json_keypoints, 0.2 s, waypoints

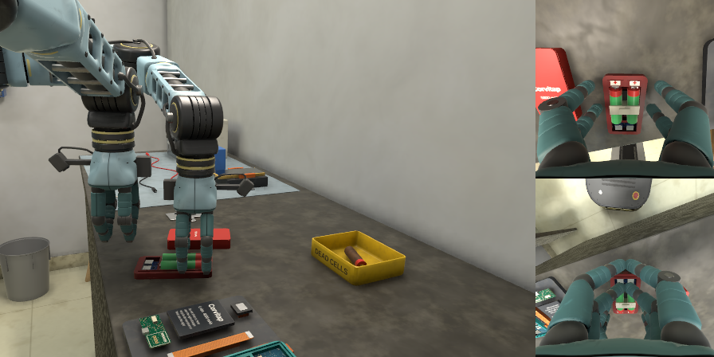R 364 63 932, 0 0 -100, -9 100 0, 0, tips 19 -6 130, 19 8 130, -19 7 130, -19 -7 130. L 484 75 895, 0 0 -100, 9 -100 0, 76, tips 19 46 131, 19 -46 131, -19 -40 132, -19 40 132. Base. Camera 561 -544 1178, 6 97 -24, 100 -5 5
{"right": {"points": [364.0, 62.6, 1051.9, 365.2, 52.7, 931.9, 363.4, 72.7, 931.9], "thumb": [18.6, -5.6, 130.2], "index": [18.6, 7.6, 130.2], "middle": [-18.6, 6.5, 130.4], "ring": [-18.6, -6.6, 130.3]}, "left": {"points": [484.2, 74.2, 1015.2, 488.2, 26.9, 895.1, 479.9, 122.2, 895.4], "thumb": [18.8, 45.7, 131.3], "index": [18.6, -46.1, 131.1], "middle": [-18.6, -40.3, 131.9], "ring": [-18.6, 39.9, 132.0]}, "base": [0.0, 0.0, 0.000]}

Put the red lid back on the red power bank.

{"right": {"points": [363.8, 62.7, 1052.0, 365.0, 52.9, 932.0, 363.2, 72.8, 932.0], "thumb": [18.6, -3.4, 129.2], "index": [18.6, 4.4, 129.1], "middle": [-18.6, 3.4, 128.9], "ring": [-18.6, -3.4, 128.9]}, "left": {"points": [484.2, 74.2, 1017.2, 488.0, 29.8, 897.1, 480.2, 119.2, 897.3], "thumb": [18.8, 42.7, 131.3], "index": [18.6, -42.8, 131.1], "middle": [-18.6, -44.5, 131.5], "ring": [-18.6, 44.3, 131.5]}}
